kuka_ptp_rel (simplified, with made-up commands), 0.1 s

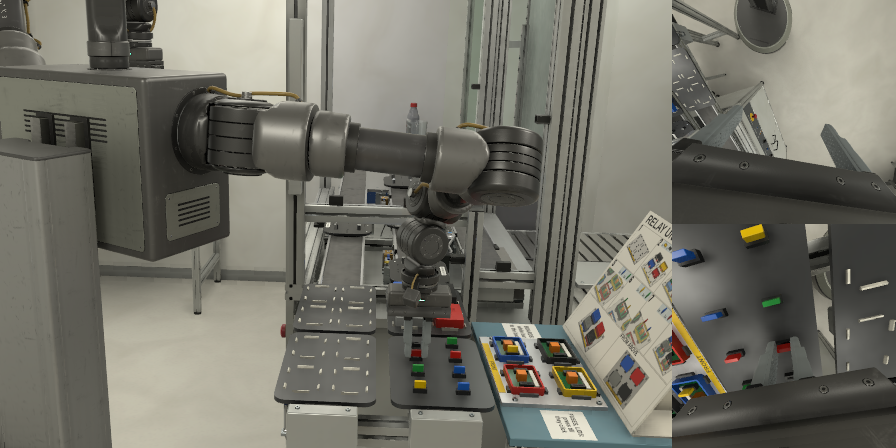R joints 83 68 -112 122 -67 -17 112, 357 -420 38, 0 0 -100, -49 87 0, 19. L joints -19 142 50 127 -67 47 169, 375 293 437, 0 0 -100, 0 100 0, 110. Torso joints 937. Base. Camera -732 -928 598, 82 51 -26, 54 -84 2

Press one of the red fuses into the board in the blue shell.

R: GRIP(0.0)
